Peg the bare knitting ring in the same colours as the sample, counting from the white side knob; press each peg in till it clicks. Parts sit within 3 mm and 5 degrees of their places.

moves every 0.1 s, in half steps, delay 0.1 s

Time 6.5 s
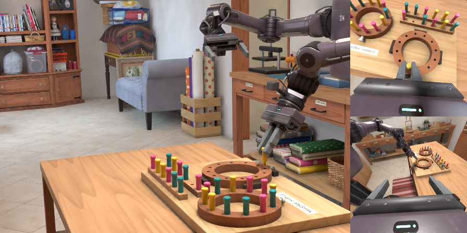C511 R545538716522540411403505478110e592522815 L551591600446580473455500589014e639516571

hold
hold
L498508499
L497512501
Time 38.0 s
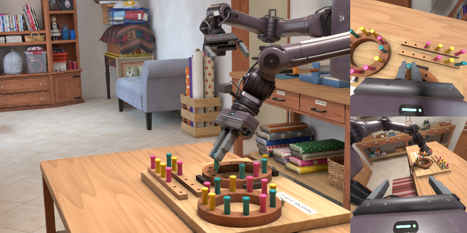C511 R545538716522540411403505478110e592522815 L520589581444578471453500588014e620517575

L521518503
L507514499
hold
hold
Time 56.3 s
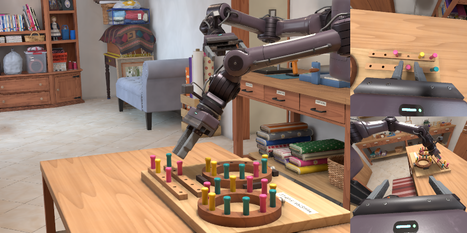C511 R545538716522540411403505478110e592522815 L496591599441578481470500595028e599519585

L496524495
L495542497
L495540497
L495528497
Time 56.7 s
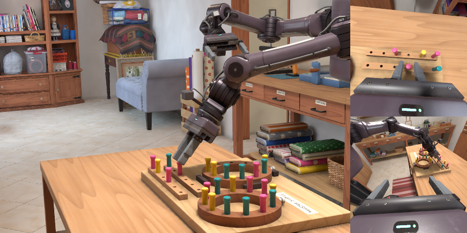C511 R545538716522540411403505478110e592522815 L496596599441578481470500595028e599520586

hold
hold
L496506495500500500472
L496506495
hold
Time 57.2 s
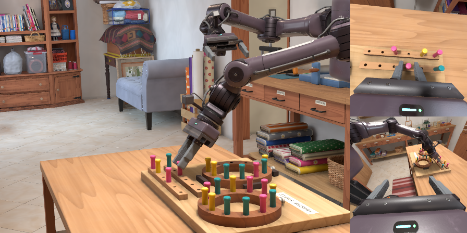C511 R545538716522540411403505478110e592522815 L496598599441578481470500595028e599521586

hold
hold
hold
hold
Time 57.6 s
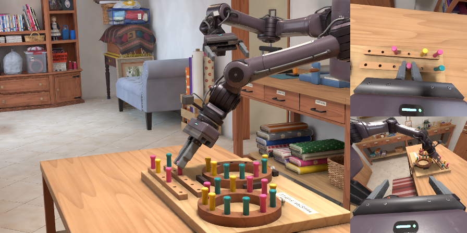C511 R545538716522540411403505478110e592522815 L496598599441578481470500595014e599521586

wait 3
L495484497
L498464499
L513462505
L533472512
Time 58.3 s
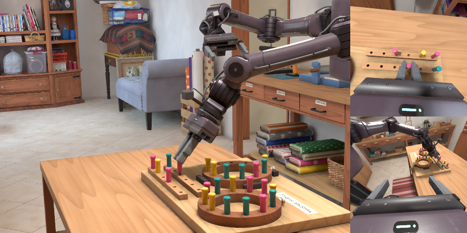C511 R545538716522540411403505478110e592522815 L496594599440578481470500595013e600520585

L551484520
L562498524501502498500
L561508523e565488463
L551512520e556488470
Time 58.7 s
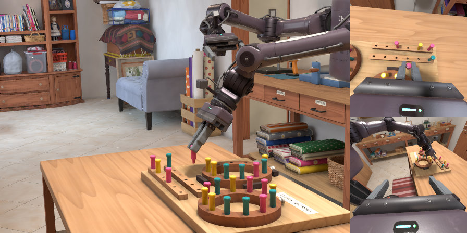C511 R545538716522540411403505478110e592522815 L507589604440578481470500595013e607518580

L532516513
L515520506
L504516500
hold
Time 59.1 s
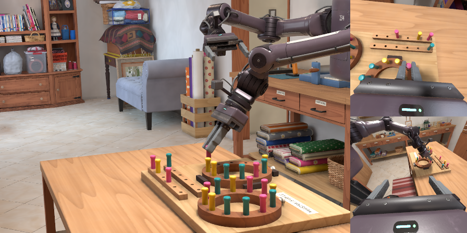C511 R545538716522540411403505478110e592522815 L516591607441578482471500596013e612517578

hold
L498510496
L498516496
L498518496
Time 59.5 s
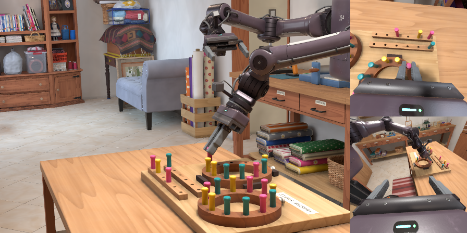C511 R545538716522540411403505478110e592522815 L516592607441579482471500596013e612518578

L496518495
L498526496
L500534496
L501538494
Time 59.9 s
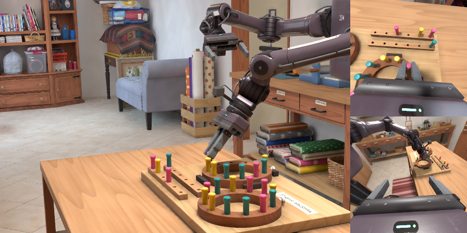C511 R545538716522540411403505478110e592522815 L516595607440578482470500596013e612518578

L501540494
L499538493
hold
hold
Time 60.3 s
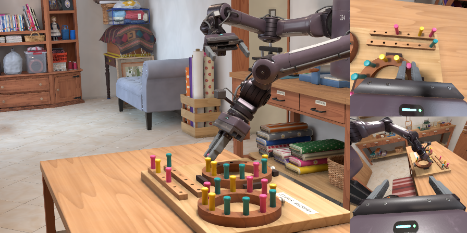C511 R546538716522540411403505478110e591522815 L516596607439577481470499595013e612519578

L500520496
L497510498501502494510
L497506498500500496509
hold
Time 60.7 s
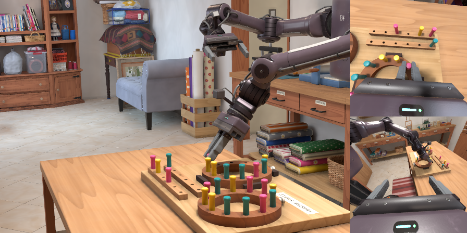C511 R545538716522540411403505478110e591522815 L516596607440578482471500596013e612519578

hold
hold
hold
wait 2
L497484498
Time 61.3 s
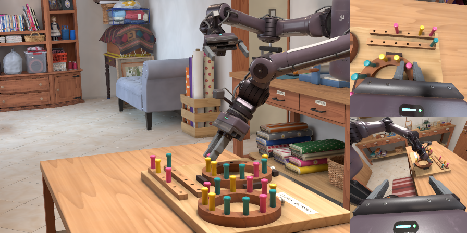C511 R545538716522540411403505478110e592522815 L516596607441578482470500596022e612519578

L494462499500502500506
L482452504
L465456513501504498500
L441470524501508498500e481478510
